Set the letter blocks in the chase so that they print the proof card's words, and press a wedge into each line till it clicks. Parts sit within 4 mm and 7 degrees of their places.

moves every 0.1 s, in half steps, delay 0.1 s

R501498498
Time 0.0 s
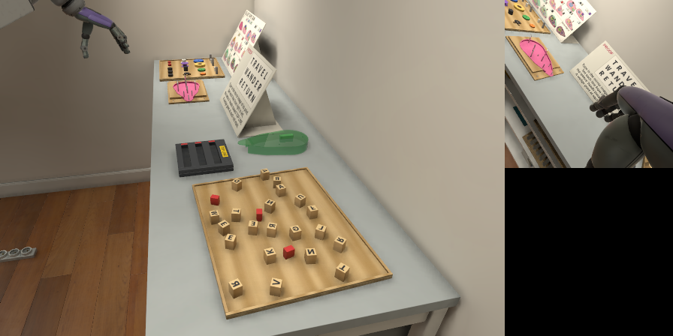C532 R390569531500600500583500556093t515490622i521603619m504605623r487605619l472601598e361525489

Rm500499500
Ri498500500m500485501r500493502l500498501
Ri496500500m500461494r500464501l501481507
Ri495500500m501442477r501442485l504457503
Rm502448466r503438464l509439482
Rm502469470r504460461l509451468
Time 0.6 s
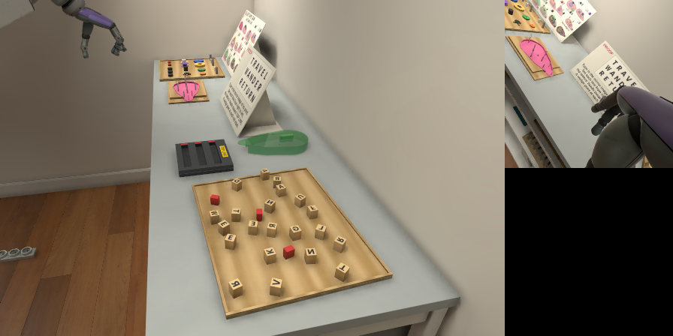C532 R390569531500600500583500556075t515490622i517603619m505557612r487559616l474572605e361525490

Ri499500500r503483471l507473470
Rm501497493
hold
Rr500499498l501499498
R499500496r500500498l501500498e500502500
Re499498497
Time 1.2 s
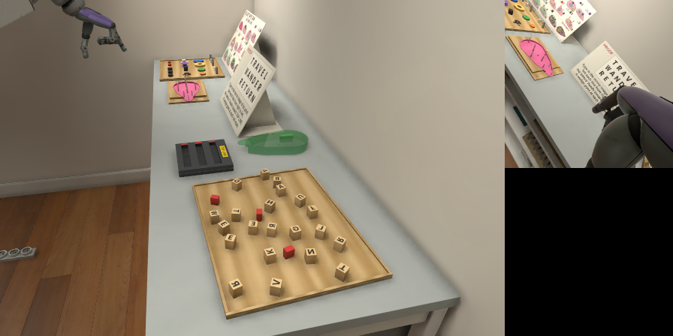C532 R390569531500600500583500556065t515490622i516603619m506537587r491531579l481532572e361525489

Rr500500499e500498500
Re498496499
R501498498e499496502
Re498494499
Re498494499
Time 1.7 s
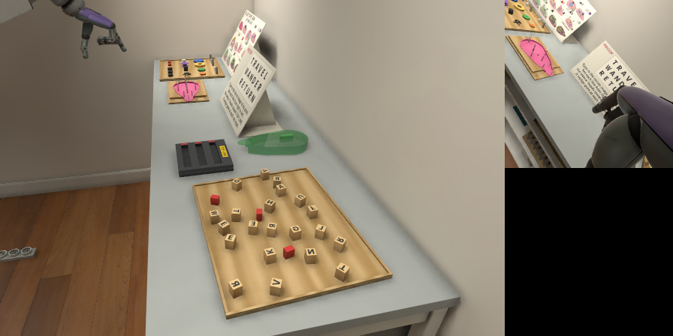C532 R390569531500600500583500556065t515490622i516603619m506537587r491531578l481532571e361524489

R499496497
hold
hold
hold
hold
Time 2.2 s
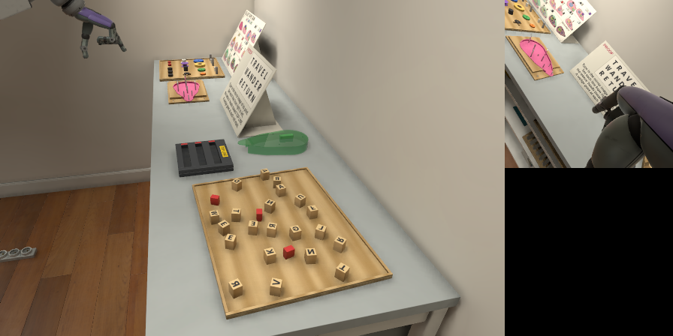C532 R390569531500600500583500556065t515490622i516603619m506537587r491531578l481532571e360523489

R514502477t500503500i500498501
R529508453t500506500i500495502
R545516424500502500500t500509500i500492502
R556520405t500510500i499490502
R564522393500502500500t500511500i499490502
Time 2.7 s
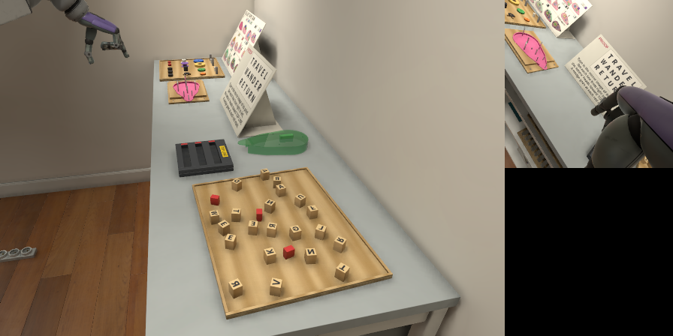C532 R399572518500600500583500555052t515499622i516595621m506537587r491531578l481532571e367526477

R568524388500502500500t500511500i500494501
R568524386t500511500i500496501
R568526386500502500500t500509500i500494501
R568526386500504500500t500507500i500492501
R569526384i500489501
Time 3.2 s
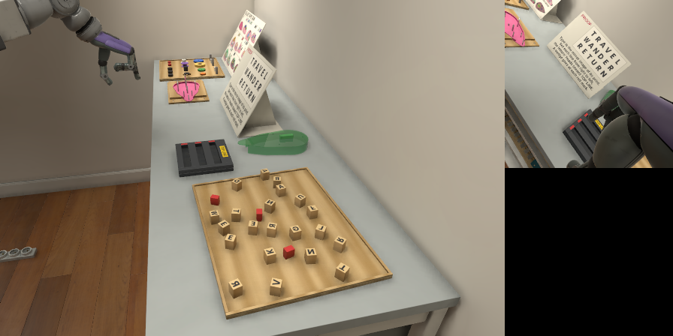C532 R417579489499600501584500554032t515513622i515585623m506537587r491531578l481532571e380532451

R571524385t500504500i500489500
R572524387498502499500t500504500i500489500
R570524389t500505500
R570524389499504497500t500506500
R569526384t500498500
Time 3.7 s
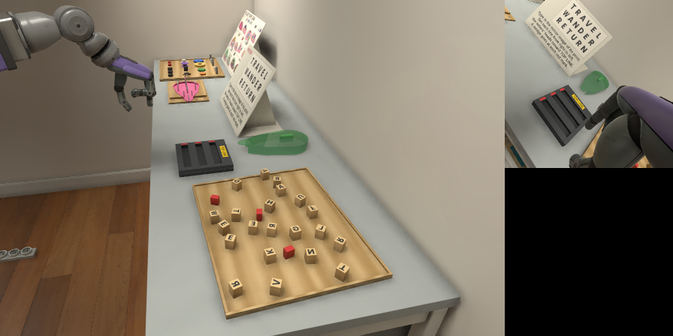C532 R434585463499600501585500553020t515519622i515571623m507537587r491531578l481532571e391537432

R568526386t501506498i501488498m500499498r500499498l501500499
R568524386498502499500t500501500i500499500m499500500r499500500l501500500
R567526385t500505500r499500500
R567526385498504499500t501509498i501494499m500499499r500500499l501500499
R567526385t500501500i500503500m501500500r501500500l501500500
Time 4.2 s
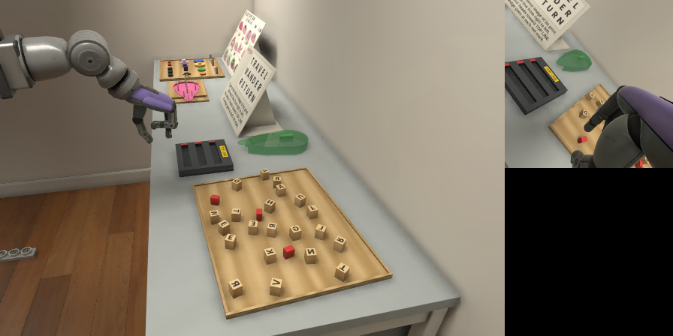C532 R454593431500600500586500551011t516525622i516567623m506536586r491531578l481532570e408544405

R567526385t499499500
R568526386500502500500i499507501
R568524386
R568526388498504499500r499500500
R568526388
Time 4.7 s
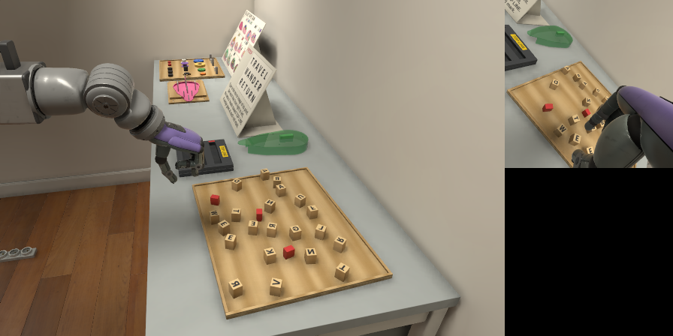C532 R472600401499600501587500549014t515525622i515571623m507536586r492531578l482532570e425549382

R567524390
R568524388499502497500
R568526388
R563524395498502499500
R558522406
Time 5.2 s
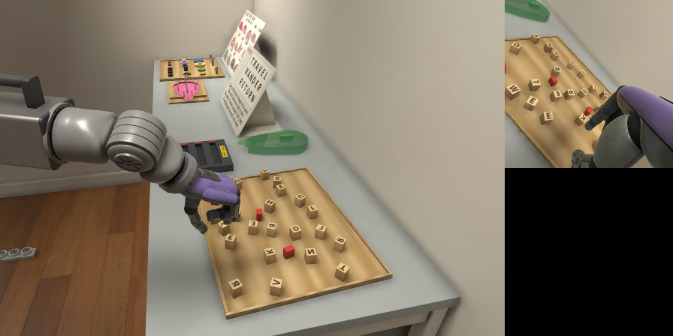C532 R490607373500600500588500548014t515524622i515571623m507536586r491531578l482532570e442555359

R545516424498502499500
R531510447
R515504474
R505500491500502500500
hold
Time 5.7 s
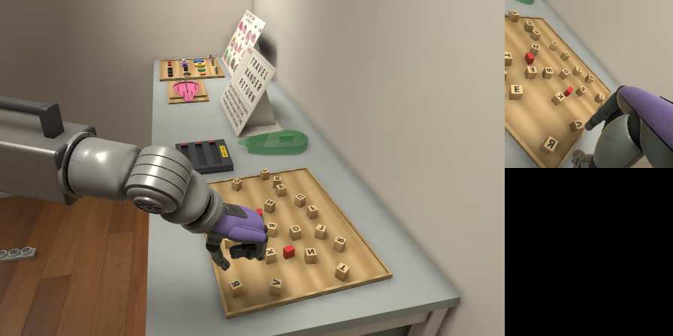C532 R498610361500600500588500547014t515524622i515571623m507536586r491531578l482532570e450558349

hold
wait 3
R497496501
hold
hold
hold
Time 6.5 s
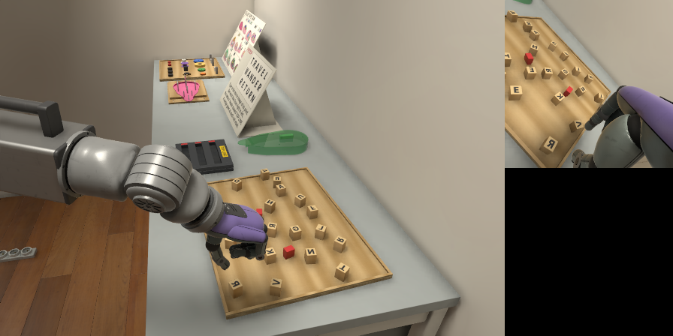C532 R497610361500600500588500547014t515524622i515571623m507536586r491531578l482532570e450557349

R496514505
R492532510
R490550516499498497500
R488560517
R490552516500498500500
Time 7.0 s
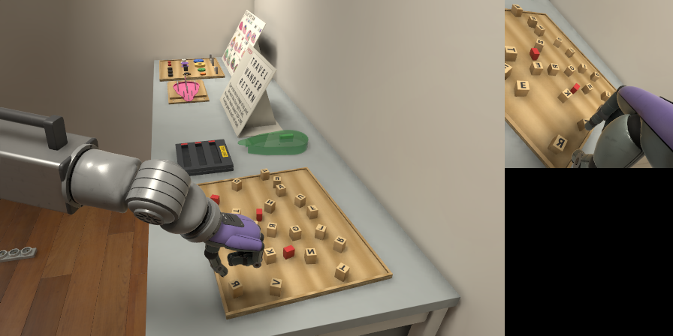C532 R496619363500600500588500548014t515524622i515571623m507536586r491531578l482532570e448566351

R492538512500498500500
R496520507
hold
R498498499
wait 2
R504518501500498500500t500503500i500493499
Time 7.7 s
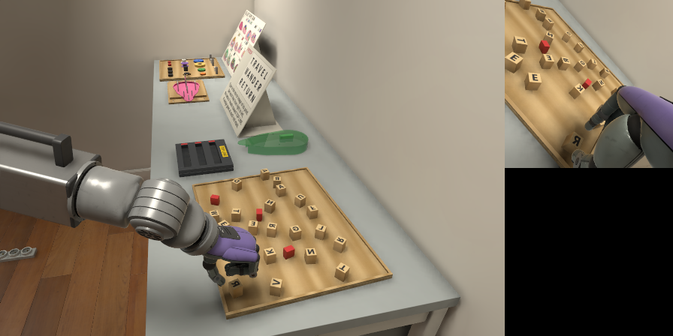C532 R495625365500600500587500548014t515524622i515571623m507536586r491531578l482532570e448570352

R505534504500496500500t500505500i500492499
R503534503
R499520502t500504500i500498500
R500508500t500503500
Rt500503500i500499500
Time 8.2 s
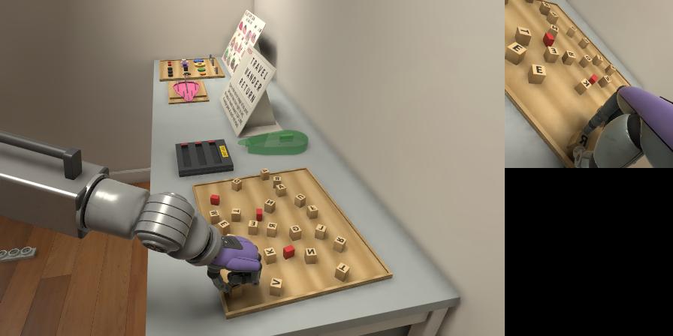C532 R496631365500600500587500550006t515529622i516564622m507536586r491531578l482532570e449576352

R498500499t500504500i500496499
Rt501500500i500499500
Rt501504499i501495499m499500499r500500498
Rt501507498i501493499m500498496r500499496l501499497
Rl502499496
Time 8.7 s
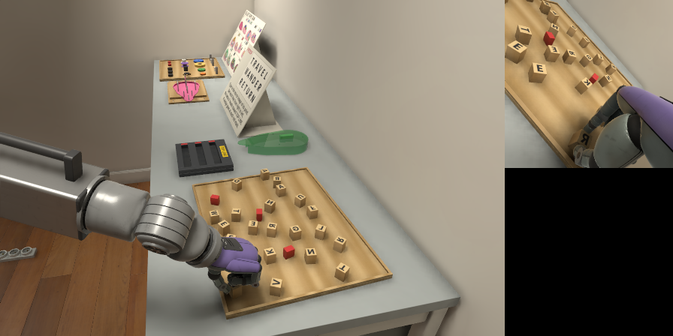C532 R496631365500600500587500550004t515531622i516563622m506536586r491531578l482532570e449576352

Rt500507498m500498496r500499496
Rt500508498i501492499m500498496r500499496l502500496
R500484500m500498496r500499496l501499496
R500460500t501509497m500499496r500499496l501499496
R491442520503502499500i501494499m500499496r500499496l501500497
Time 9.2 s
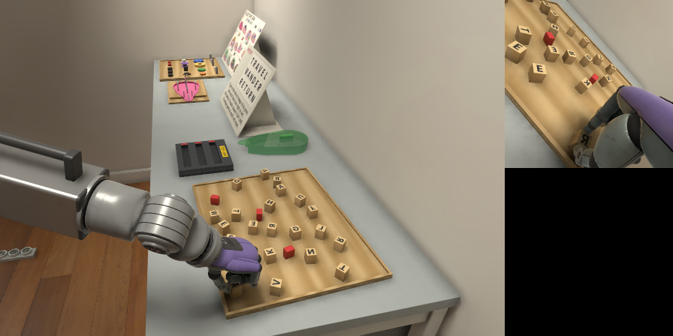C532 R496629365500600500587500550001t515531622i516561622m507533579r491530573l483530563e449573352

R477440555503504499500m500499496r500499496
R465452591501506496500m500499496r500499496l501501498
R456472618502508494500
R452488629503510492500
R451494631504510493500m500501498r500500497
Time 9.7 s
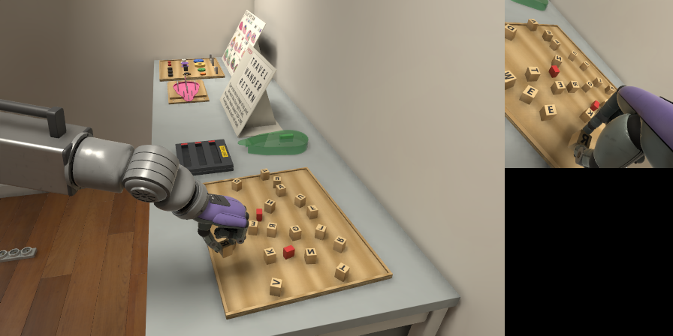C532 R488618386504600501589496545001t515531622i516561622m507532574r492528568l484531559e437565373

R450496633504508493500
R451498631504508493500
R450498633504508493500
R448498632504508495500
R448498632502508494500
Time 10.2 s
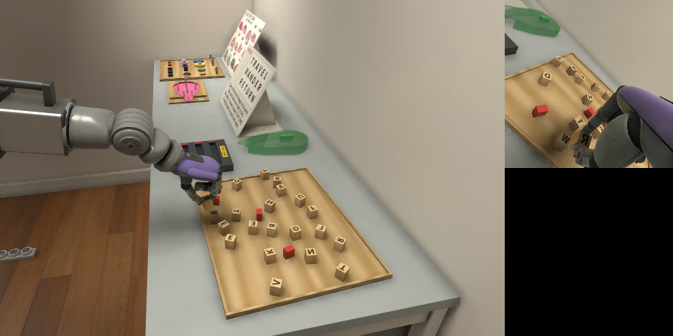C532 R477618417509600503592490538001t515531622i516561622m507533572r492528568l484531559e424566396

R451500631503510492500
R451500631504510493500
R451500631504508493500
R452500627504508493500
R456504618502508494500
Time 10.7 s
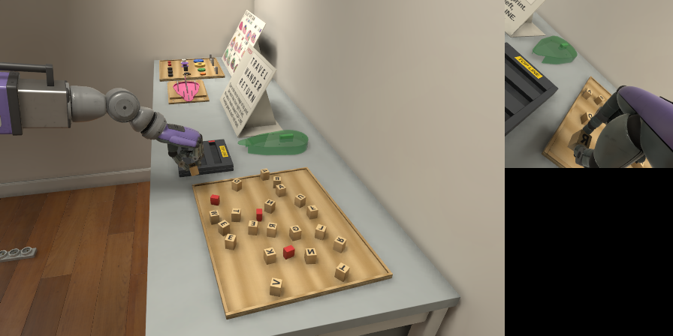C532 R462618455517599504594483530001t515531622i516561622m507533572r492528567l484531559e407568431

R463512595502506494500
R474520569503504497500
R485518537
R494510513502502501500
hold
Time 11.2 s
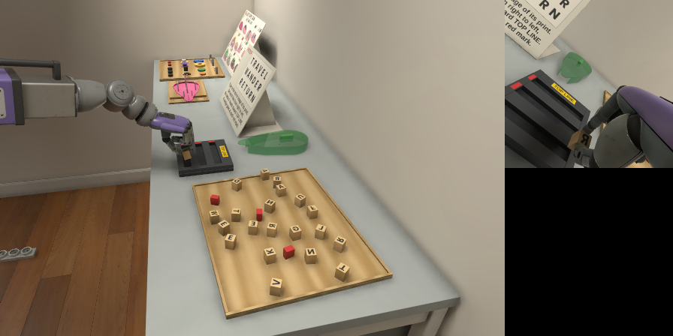C532 R455622474520598504595480525001t515531622i516561622m507533572r492528567l484531559e401573445

hold
hold
R501498498
Rt502509498
R501498496
hold
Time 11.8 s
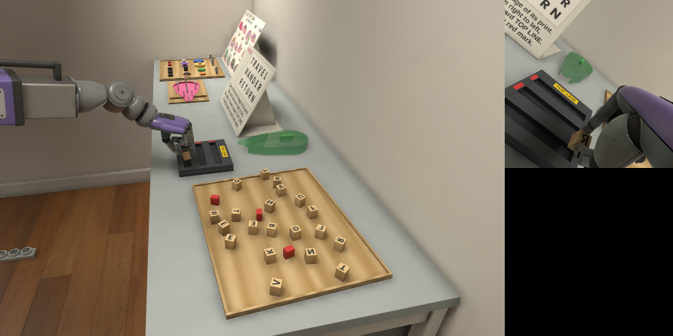C532 R455622474520598505595480525001t515531622i516561622m507533572r492528567l484531559e401573445

hold
hold
R501500498
R501506498500502500500
R500510500
R500510500500502500500
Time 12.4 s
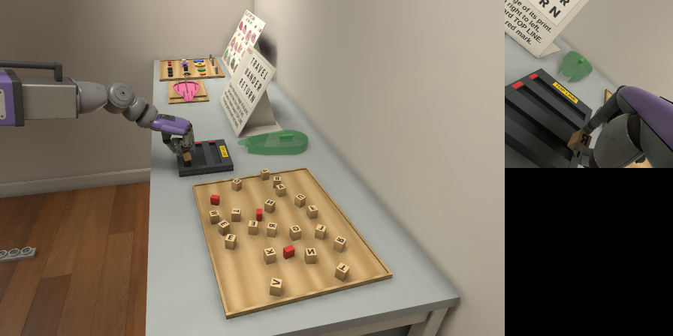C532 R456623474520598504595480524001t516531622i516561622m507533572r492528567l484531559e401574445

R500508500499504502500
R500510500
R500510500
R501510498
R499508497
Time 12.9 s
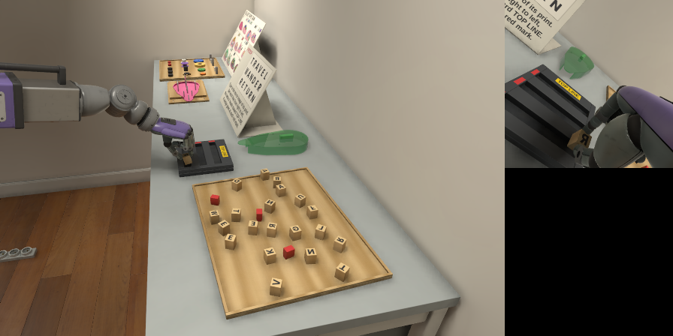C532 R456626474519598504596481522001t516531622i516561622m507533572r492528567l484531559e402576447

R499506497
R497504497
R495502496
R499502497498500506500
R504504499496500518500
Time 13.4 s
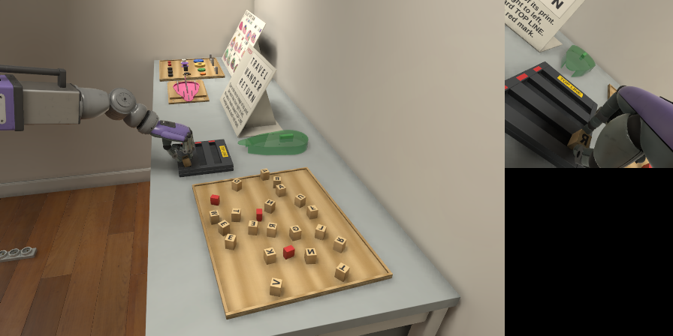C532 R455628474518598503596482522001t516531622i516561622m507533572r492528567l484531559e402577447

R510506501493500525500
R510506501493500525500
R507504498496500518500
R504502493
R503502492
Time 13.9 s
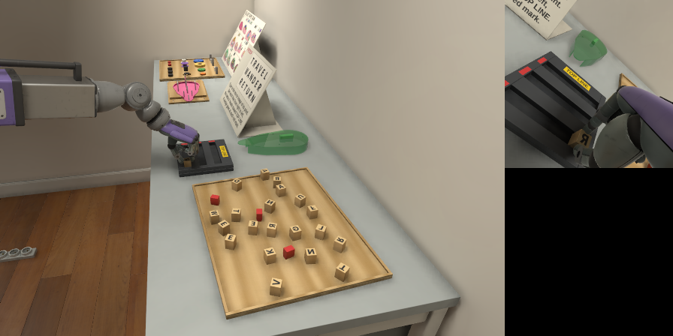C532 R456630474501600499597499523001t516531622i516561622m507533572r492528567l484531559e410574449

R502502494
hold
R499500497
hold
hold
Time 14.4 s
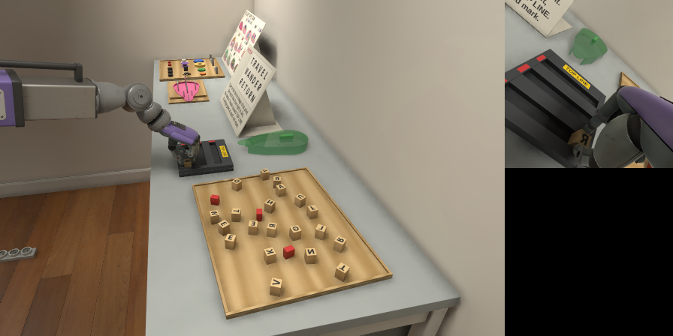C532 R457630473501600499597499523001t516531622i516561622m507533572r492528567l484531559e411575449

Rt501509497i500495499
Rt500504499i500498500r500500499
Rt500499500i501500500r500500501l500500501
Ri500501500r499500500l499500500
Rt500499500r500500499l501500500
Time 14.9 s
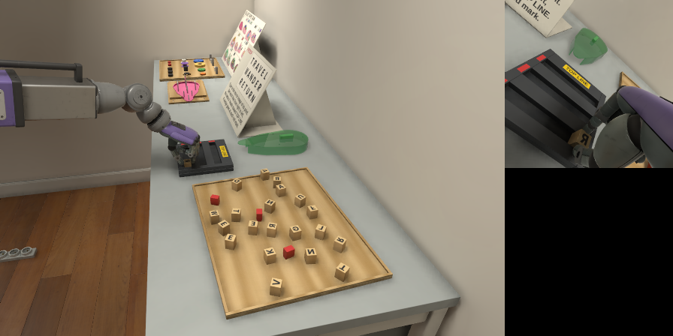C532 R457630473501600499597499523003t516530622i516563622m507533572r492528568l483531559e411575449

Rt500499500i499501500r500500499l501500500
Rt500498500i500502500l501500500
Rt500495500i499506501m500500502r500500501l500500502
Rt500495500i500507501m500501503r500500503
Rt500497499m500500507l499501508
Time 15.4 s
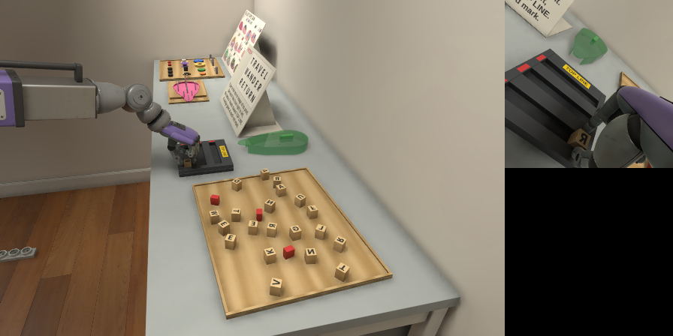C532 R457630473501600499597499523010t516525622i515568623m507533574r492528569l483531560e411575449

Ri500503500m500501506r500501503l499501506
Rr500501503
Rm500501503r500501503l500501502
R501484498500502500500m500501503r500501503l500501502
R501464496500506500500m500501503r500501503l500501502
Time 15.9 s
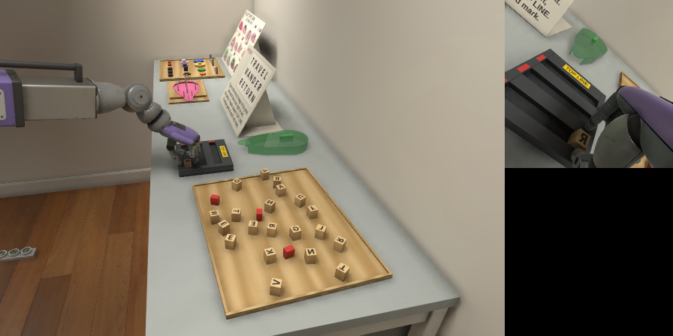C532 R457629473501600499598499522013t516525621i515571623m507534581r492530574l482532566e411574449

R506454483502522501500m500502506r499502503l500500505
R514458465504540501500l500500504
R521470450504554501500l500500502
R525480445503562499500l500500501
R526484443503564499500
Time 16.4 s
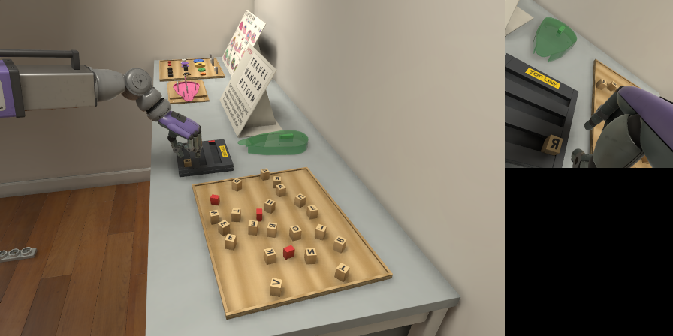C532 R460621466500600501600500492014t516525621i515571623m507536587r491532578l482532570e412567448

R526488441503566499500
R526490441503566499500
R526490441501564498500
R526492441501564498500
R526494441501566496500
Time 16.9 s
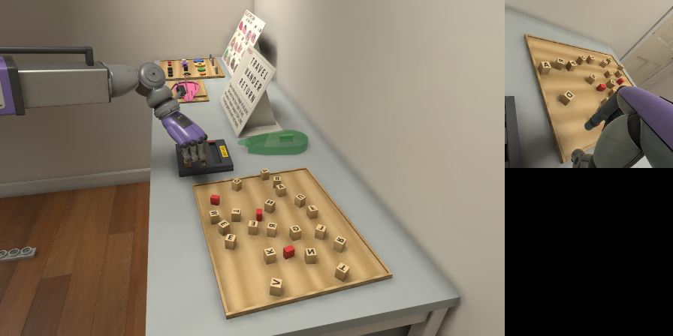C532 R468618450503600504575500434014t516525621i515571623m507536587r491532578l481532570e422565449

R526496441501566496500
R527498439501564496500
R526500441501564496500
R524504441501564498500
R524506443501564498500
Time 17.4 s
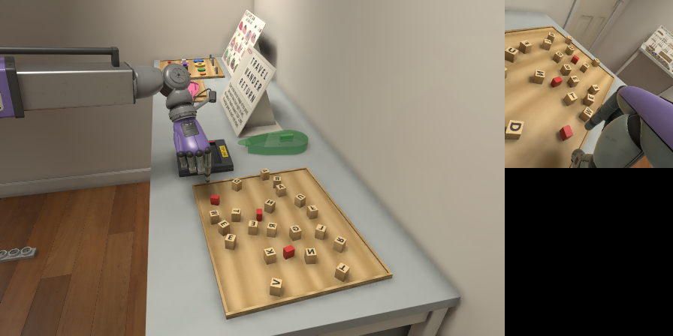C532 R474618437508600503533500405014t516525621i515571623m507536587r491532578l481532570e434565448

R526510441499566496500
R526510443499566496500
R526512443499564497500
R526512443499564497500
R525514445497562497500
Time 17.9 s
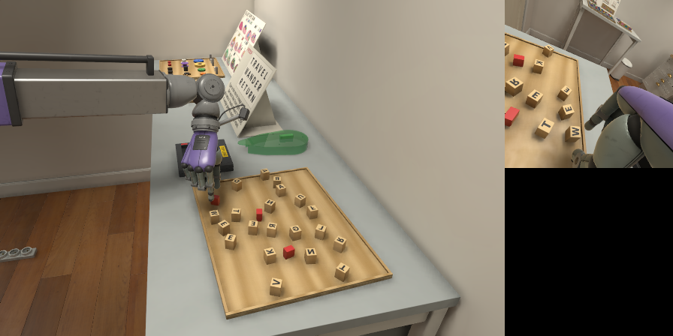C532 R482621421512599496469500405014t516525621i515571623m507536587r491532578l481532570e458568439

R524512447497560497500
R524512449499556497500
R519510458499548497500
R513508468498536499500
R506504481500522500500
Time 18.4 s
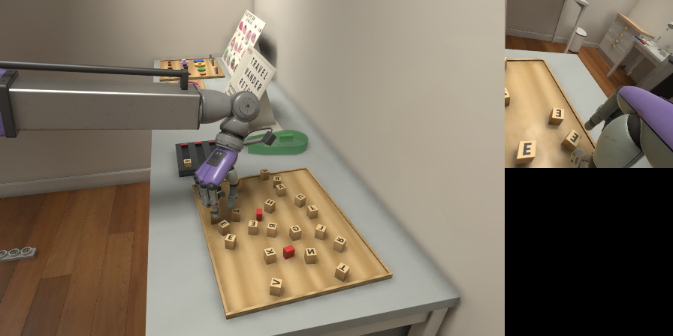C532 R487625409511599489430500429014t516525621i515571623m507536587r491532578l481532570e475572429

R503500491
hold
hold
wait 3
R496498499
hold
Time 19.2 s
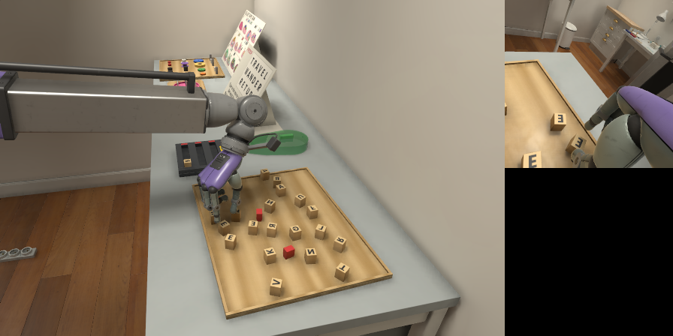C532 R488625408510599489427500431014t516525621i515571623m507536587r491532578l481532570e477572427

hold
R498500499i500498500
R494518498498506499500t499503500i500493499
R493534496499510497500t499504500i500492499
R495534496501508498500
R497520497t500503501i500499500
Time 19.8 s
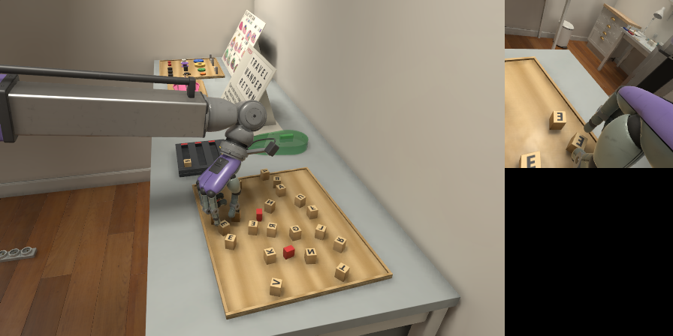C532 R487630408511599488424500435008t515527621i515564622m507536587r491532578l481532570e477577427

R498508499t500503501i500499500
Rt500504500
Rt500505500i500496500
Rt500502499i500499500
Rt501506498i501494499m500499498r500499498l501500499
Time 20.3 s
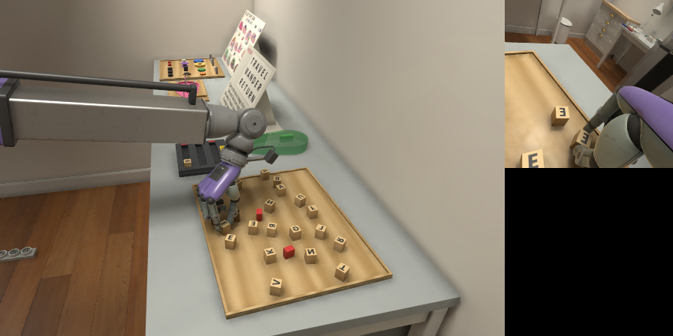C532 R487632408510599488424500435004t515531622i516563622m507536587r491532578l481532570e477578427

Rt501508497i501492498m500498496r500499496l502499496
Rt501509497m500498496
Rt501508498m500498496r500499496l502499496
Rm500498496r500499496l501500496
R499484497m500498496r500499496l501500496
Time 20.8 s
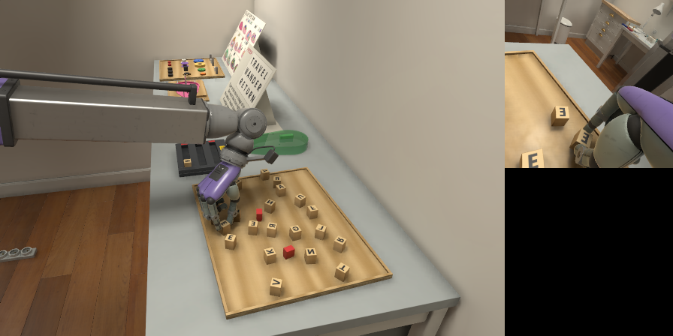C532 R487632408510599488424500435001t515531622i516562622m507534582r491531574l483531565e477578427

R499460497m500499496r500499496l501500497
R493444508499490502500m500499496r500499496l501500497
R485444526497468501500
R479456543495448502500m500500497r500499496l500500498
R473472554495438502500
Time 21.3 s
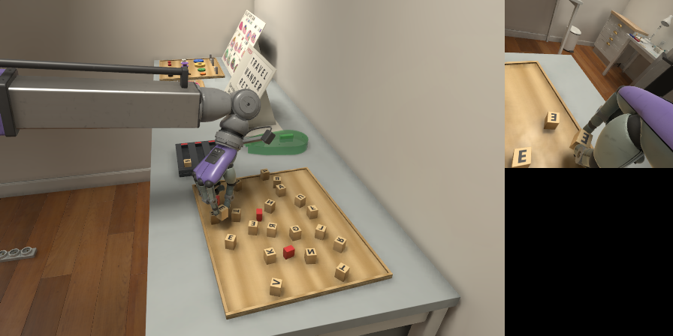C532 R485620412512599489439498421001t515531622i516562622m507532577r491529569l483531560e470569433

R469486559495436502500m500500497r500500496
R469492561496434501500
R470494564496434501500
R470494562496434501500
R469494561496434501500
